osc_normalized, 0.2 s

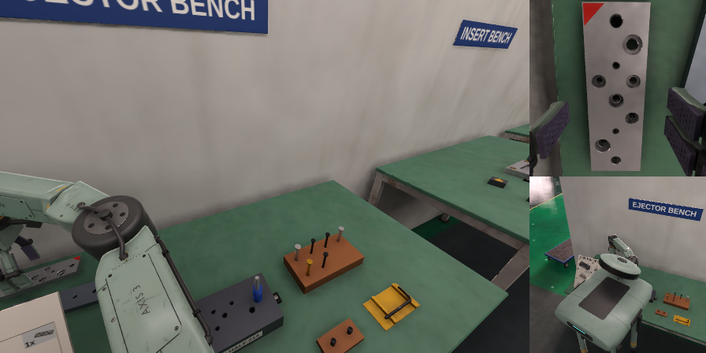R 712 459 51, 0 0 -100, -97 -23 0, 83. Base. Camera 243 -25 496, 84 -24 -49, -27 -96 0

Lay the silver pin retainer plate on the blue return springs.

[0.008, 0.004, -0.108, 0.000, 0.000, -0.007, -0.19, 0.000, 0.000, 0.000]
